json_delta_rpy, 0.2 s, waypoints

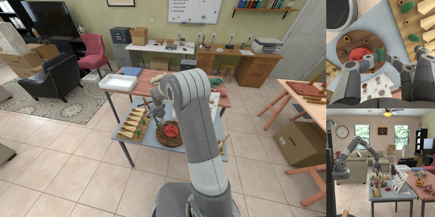R 599 212 156, 5 4 -100, 71 71 7, 11, tips 0 -18 175, 30 98 175, 0 16 177, -30 105 172. Base. Head 1 44. Camera 22 159 863, 71 1 -70, 2 -100 0

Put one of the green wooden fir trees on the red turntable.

{"arm": {"position": {"x": -13.7, "y": -65.3, "z": -10.0}, "rotation": {"roll": -0.3, "pitch": 0.9, "yaw": 0.0}, "grip": 0.00, "thumb": {"thumb_x": 0.0, "thumb_y": 23.3, "thumb_z": -11.2}, "index": {"index_x": 0.0, "index_y": 0.3, "index_z": -0.1}, "middle": {"middle_x": 0.0, "middle_y": -35.7, "middle_z": -19.6}, "ring": {"ring_x": 0.0, "ring_y": 3.5, "ring_z": -2.4}}}
